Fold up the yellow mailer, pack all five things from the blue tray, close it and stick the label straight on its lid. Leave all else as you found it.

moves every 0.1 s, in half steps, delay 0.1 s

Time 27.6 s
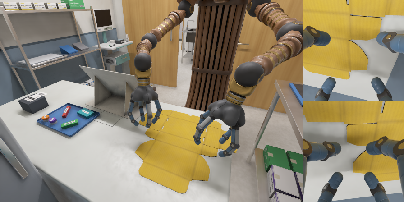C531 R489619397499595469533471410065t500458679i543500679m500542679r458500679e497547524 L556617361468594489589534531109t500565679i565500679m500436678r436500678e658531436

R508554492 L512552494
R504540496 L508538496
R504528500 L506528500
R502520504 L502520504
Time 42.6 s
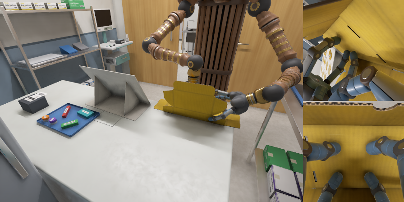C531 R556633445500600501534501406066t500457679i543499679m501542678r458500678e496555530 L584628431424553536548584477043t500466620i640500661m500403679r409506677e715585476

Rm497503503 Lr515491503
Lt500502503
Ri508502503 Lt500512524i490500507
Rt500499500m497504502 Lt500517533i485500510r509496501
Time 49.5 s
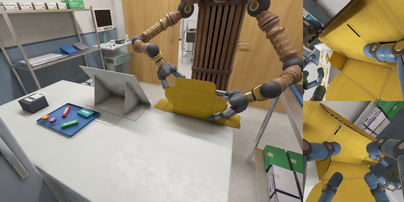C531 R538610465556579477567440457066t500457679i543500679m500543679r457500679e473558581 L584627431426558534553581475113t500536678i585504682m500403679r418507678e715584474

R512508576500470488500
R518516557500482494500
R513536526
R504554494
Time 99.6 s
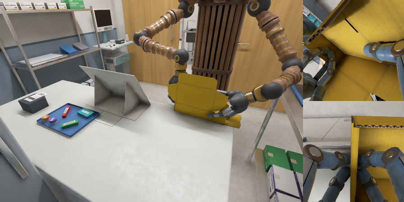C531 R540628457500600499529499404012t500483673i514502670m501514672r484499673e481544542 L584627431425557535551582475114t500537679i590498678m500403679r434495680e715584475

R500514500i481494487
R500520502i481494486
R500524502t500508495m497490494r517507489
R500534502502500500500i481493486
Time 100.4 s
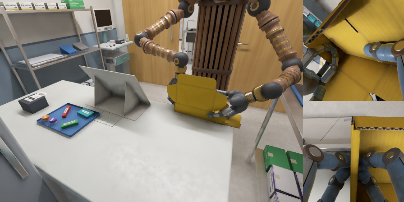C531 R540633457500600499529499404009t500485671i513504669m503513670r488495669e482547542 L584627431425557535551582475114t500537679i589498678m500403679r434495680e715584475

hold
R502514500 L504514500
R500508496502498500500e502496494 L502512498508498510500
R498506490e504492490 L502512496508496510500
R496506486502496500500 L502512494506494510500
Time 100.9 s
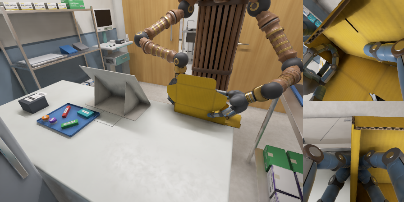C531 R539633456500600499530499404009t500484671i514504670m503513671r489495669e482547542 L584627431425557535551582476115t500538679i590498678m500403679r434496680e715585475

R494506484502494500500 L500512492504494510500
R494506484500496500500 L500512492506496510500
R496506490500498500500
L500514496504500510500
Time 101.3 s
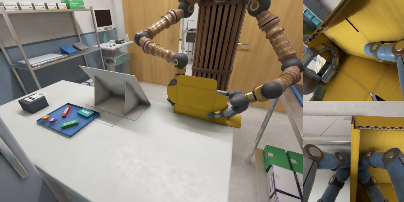C531 R538633453500600500533500406010t500484671i514503670m503513671r489495669e483545540 L584627429424556532552583478115t500538679i590499678m500403679r435496680e715585476

Lt500495499i496502501r501506499
Lt500491498i494503502r501510498
Lt500488497i499502502r502513497
L498510500t500491497i499502501r505513497
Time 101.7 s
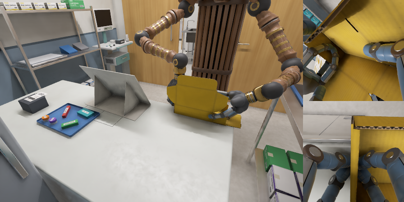C531 R538633453500600500533500406010t500484671i514503670m503513671r489495670e483545540 L584627429424557531552582479111t500534679i591499678m500403679r433499679e715585476

Lt500499500i499502501r507507498
Lt500509503i499501500r508498501
Lt500519505i498501499r509488502
Lt500525505i498499498r508487503
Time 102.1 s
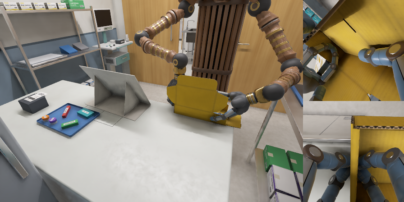C531 R538633453500600500533500406010t500484671i514503670m503513671r489495670e483545540 L584628428423555532551584479103t500526677i593500679m500403679r434509677e715586477

hold
hold
Lt500496498i498497501r501501497
Lt500492497i497496503r497503497
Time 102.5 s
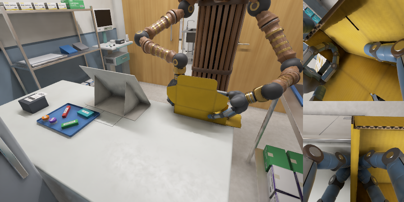C531 R538633453500600500533500406010t500484671i514503670m503513671r489495670e483545540 L583627429423555532551583479115t500538680i593500677m500403679r435499681e714585477

Lt500490496i496496503r495504496
Li495498503r498505497
Lt500504501i494501502r502503498
Lt500514505i494505501r508501501
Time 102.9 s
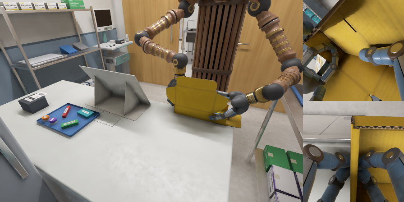C531 R538633453500600500533500406010t500484671i514503670m503513671r489495670e483545540 L584627429423555532551583479103t500526675i593495679m500403679r430502677e715586477

R500500502
hold
Lt500507501i501503497r508493502
Lt500507500i504503496r509490502
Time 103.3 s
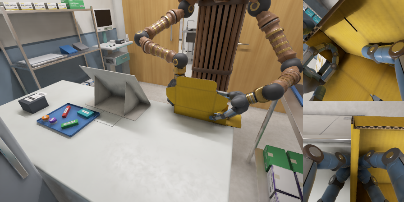C531 R538632453500600500533500406010t500484671i514503670m503513671r489495670e483545540 L583627429423555532551584479110t500533679i593498679m500403679r432504678e715586477

R500498502 Lt500509500i505503496r509487502
Lt500511501i502501497r512489500
R500500500 Lt500513502i498499500r514494498
Lt500515503i496498502r512502498
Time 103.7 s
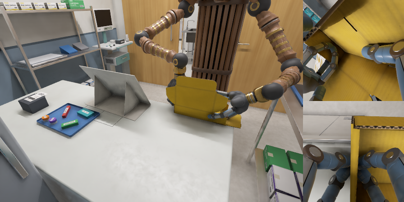C531 R538632453500600500533500406010t500484672i514503670m503513671r489495670e483545540 L583627429423555532551583480110t500533678i596501676m500403679r433495681e715585477

hold
R498502500t500506496i488497493m497488492r510505493
R498506498t500505497i490497494m497490493r508505494
Rt500504497i491497495m497491494r507505495
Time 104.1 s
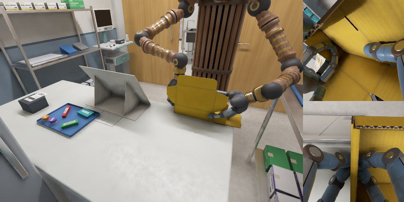C531 R538632453500600500533500406010t500484672i514503670m503514671r489495670e483545540 L583627429423556532552583479115t500537679i595500677m500403679r436496680e715585476

Rt500504498i492497496m497492495r507505496
R498504500
R498502500i491497495m497491495
Rm497491494r508504495
hold
R500492502i492497496m497492495r507504496
R504478504t500504498
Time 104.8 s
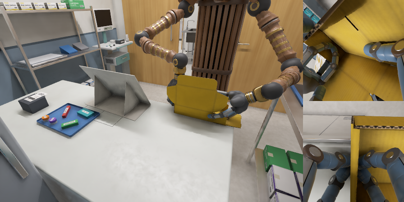C531 R538632453500600500533500406010t500484672i514503670m503514671r488495670e483545540 L583627429423556532552583479115t500537679i594500677m500403679r436496680e715585476

R506470506r506504496
R506468508500502500500t500503498i493497496m497493495 Lt500495499i496498502r498507497
R504476506t500498501i499496499m497499499r499504500 Lt500493499i493498503r496511496
Rt500499501i497496499m497497498r501504500 Lt500493500i490499504r494513496
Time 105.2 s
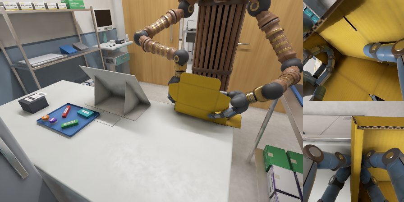C531 R539627454500600500532500405011t500484672i514504671m503515672r488495670e482544540 L583627429423556532551583479113t500536678i596498677m500403679r437496680e715585477

Rt500497501i500496500m497499499r498504501 Lt500498501i488501503r496511497
Rt500499500i499497500m498498499r501503500 Lt500505503i486504503r500503501
Rr500503500 Lt500512503i486508501r503495502
R500508502t500504499i495497498m499494497r505503498
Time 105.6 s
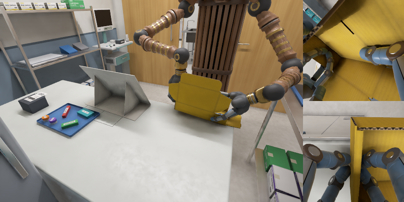C531 R540626454500600500532500405015t500481673i515503671m502516672r486496671e482543540 L584628428423555533551584479106t500529679i593496679m500403679r431510676e715586477

R500522502t500507498i492497496m499490495r509502496
R500528502t500508497i489497494m500487493r512502494e506510498 Lt500503499i500500498r505492501
R500530502t500504498i494497497m500492496r507502496e506508496 Lt500503498i500497497r509488502
R502522500t500501500i499498500m500498500r502502500 Li501494497r509487502
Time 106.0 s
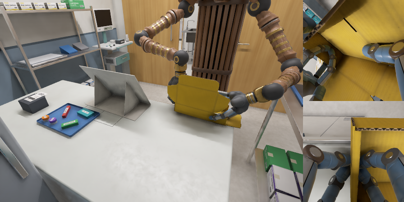C531 R539630454500600500532500405012t500483673i514503671m502515672r487495672e482545540 L584627429423556532551583478111t500534680i593501679m500403679r432503678e715585477

Rt500499500i501498501m500501501r500503500 Lt500508499i498494498r511488501
Ri502499501m499502501r499503501 Lt500512502i496495500r513495499
Rt500499500i503499501m499503501r498503501 Lt500517504i493498502r513502497
R502504500t500498501i503499502m500504502r497503502
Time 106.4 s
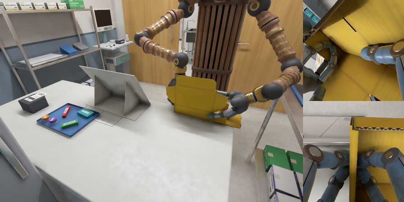C531 R539632454500600500532500405014t500481674i515502672m502515673r486495672e483545540 L583627429423556532552583479108t500531676i595496675m500403679r435492681e715585476

Rt500501501i500499501m500501501r500502501
Rt500501500i499500500m500499500r501501500
Rt500501499m500498499r502499499
Rt500499499i500500499m500499499r500499499
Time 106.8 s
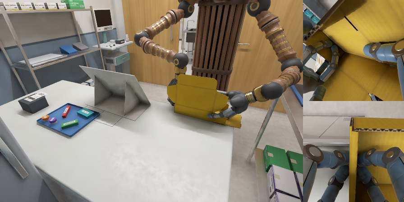C531 R539633454500600500532500405017t500480675i517503674m502518674r484495674e483545540 L583627429424556532552583479114t500537679i594496677m500403679r437495680e715585476

Rt500498499i501500499m500501499r499500499
Rt500498499i502500499m500502499r498500499
Rt500497500i503500500m500503500r497500500
Rt500490503i512498503m499512503r487503503
Rt500487504i517497505m498517505r485504505
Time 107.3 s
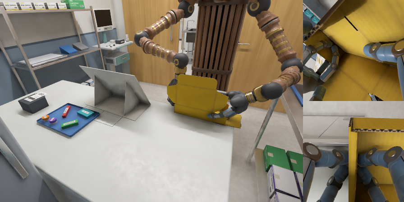C531 R539633454500600500532500405022t500478674i519503673m502519673r482495673e483546540 L583627429424556532552583479114t500537679i594496677m500403679r437495679e715585476

Rt500490504i519496506m497519505r486504505
Rt500495502i516496505m498511503
Rt500498501i511497503m499503501r495502501
Ri507498502m500498500r497501501
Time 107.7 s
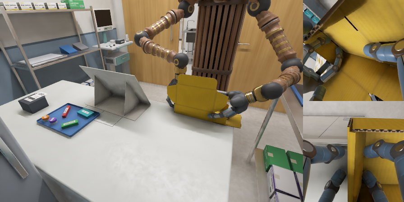C531 R539633454500600500532500405052t500466678i538500679m500537678r467499678e483546540 L583627429424556532552583479114t500537679i594496677m500403679r437495679e715585476

Ri502499501
Ri495501499
Ri492501498m500498500
hold
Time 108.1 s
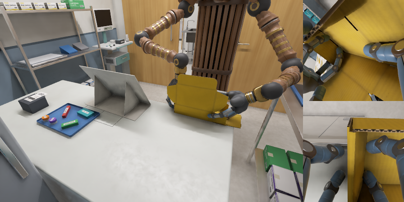C531 R539633454500600500532500405053t500465678i543499680m500537679r464500679e483546540 L583627429424556532552583479114t500537679i594496677m500403679r437495679e715585476

Ri495501499m500498500
Ri496501499m500498500
R500492500m500498500
R500480500i497500500
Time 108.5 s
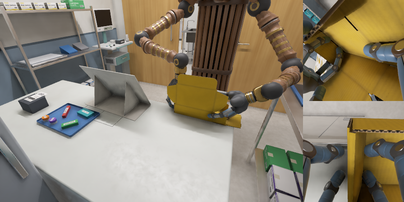C531 R539633454500600500532500405051t500465678i537500679m500536679r464500679e483546540 L583627429424556532552583479114t500537679i594496677m500403679r437495679e715585476

R500472502i497499500
R500472502
R500478500
Rm500501499
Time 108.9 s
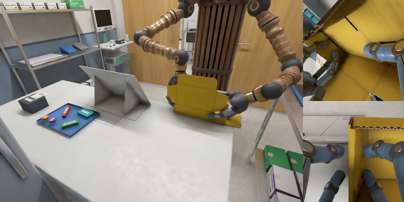C531 R539628454500600500532500405050t500465678i535501679m500535679r464500679e482544540 L583627429424556532552583479114t500537679i594496677m500403679r437495679e715585476

hold
R500500502m500501500
Ri499498499
Lt500496500i504500500r496509499
Lt500494501i507500500r495513498
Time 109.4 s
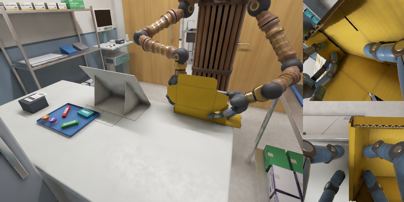C531 R539626454500600500532500405051t500465678i535501679m500536679r464500679e482543540 L583627429424556532552583479114t500537679i594496677m500403679r437495679e715585476

Lt500493501i508500500r494513497
Ri499498499 Lt500498501i504500500r498510497
Lt500504501i497500500r502501499
Ri500499500 Lt500511500i495500500r506492501
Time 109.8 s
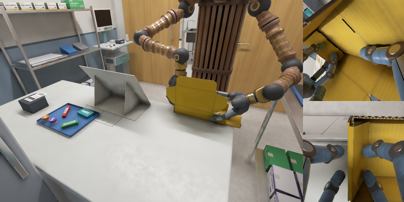C531 R539627454500600500532500405051t500465678i535500679m500536679r464500679e482543540 L584628428423556532551583479106t500529679i601496677m500403679r431508677e715586477

Lt500514499i494500500r506489502
R500500502 Lt500512498i491500500r508487503
Lt500515499i489499501r507487503
Lt500517501i487498501r508487502
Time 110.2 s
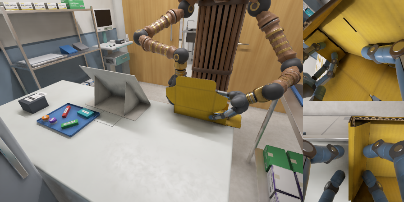C531 R539626454500600500532500405051t500465678i536500679m500536679r464500679e482543540 L583627429423555532551583479109t500532677i598497676m500403679r432501679e715586477

Ri500498500 Lt500520505i489497502r512492500
Lt500520508i492496503r514500498
Lt500513507i495495503r510508498
hold
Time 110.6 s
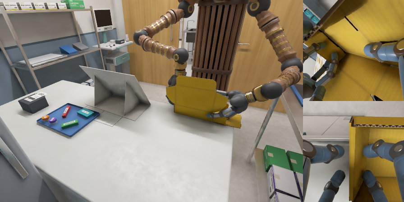C531 R539626454500600500532500405051t500465678i536500679m500536679r464500679e482543540 L583627429424556532552583478115t500538677i593497676m500403679r433492681e715585476

hold
hold
Lt500496497i504504497r498506497
Lt500493495i508503498r495508496
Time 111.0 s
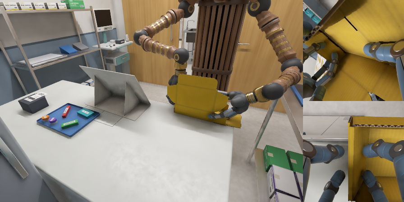C531 R539626454500600500532500405051t500465678i536499679m500536679r464500679e482543540 L583627429423555532551583478114t500537680i594494678m500403679r436497680e715586477

Lt500491493i510503498r494510496
Lt500496496i503499501r499507497
Lt500505501i496497503r503501500
Ri499500500 Lt500515507i499497502r505495502
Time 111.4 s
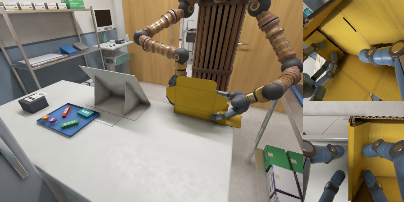C531 R539626454500600500532500405051t500465678i536499679m500536679r464500679e482543540 L584627428423556532551583479103t500526674i602497676m500403679r431506677e715586477

Lt500523510i499497502r507490504
Lt500525509i499497502r507487503
Lt500526507i498497503r507487503
Li496498502r511489501
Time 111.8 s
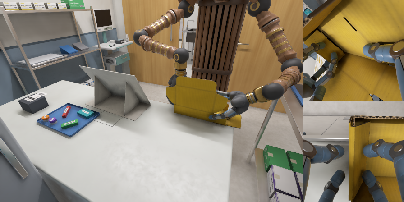C531 R539626454500600500532500405051t500465678i536500679m500536679r464500679e482543540 L584627429423556532551583479114t500536680i602493678m500403679r432499680e715585477

Lt500520504i494499502r513494499
Lt500516502i495501500r512502498
hold
hold
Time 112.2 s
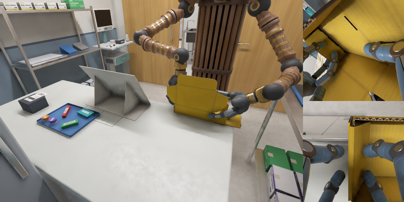C531 R539626454500600500532500405051t500465678i536500679m500536679r464500679e482543540 L584627429423554532550584480115t500538681i600492680m500403679r436493681e715586477

Rm500499500r501500500
R500502502t500506500i499500500m500493500r506500500
Rt500511500m500488500r512500500
R500502504t500511500m500488500r512500500
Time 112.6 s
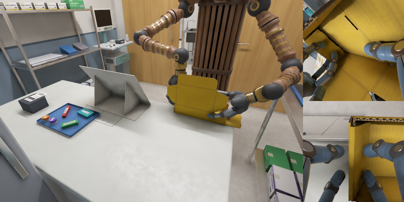C531 R539627454500600500532500405049t500466678i536500679m500534679r465500679e482543540 L583627429423555532551584479116t500538680i600493679m500403679r437495680e715586477

R500502504t500511500m499501499r512500500
R500502504t500506500i498500499m499497498r506500499
Rt500505497i487500495m499486493r509500494
R502502502500502500500t500512491i473500487m499470485r521500485
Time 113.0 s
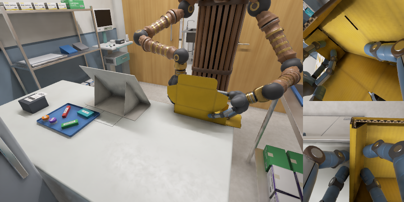C531 R539627455500600500532500405031t500479679i535500679m501530679r478500679e482543541 L583627429423555532551583479116t500538680i600493679m500403679r437495680e715586477

R502502502t500516488i469500483m499465480r527500481
Ri478500487m499476485r522501485
R502500504t500513491i484497490m497480487r520503486
Rt500512492i487495492m496482489r518504488
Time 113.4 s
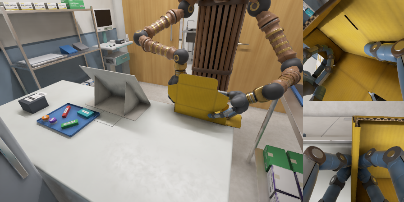C531 R539628455500600500531500405009t500485673i516503670m503514673r488496672e482544541 L583627429423555532551583479116t500538680i601493679m500403679r438495680e715585476

R502500504t500511493m495483490r517504489
Rt500514490i484494489m495479486r520505485
R500502502t500517488i480493486m495476482r524505482
Rt500518487i478493484m495474481r526505480
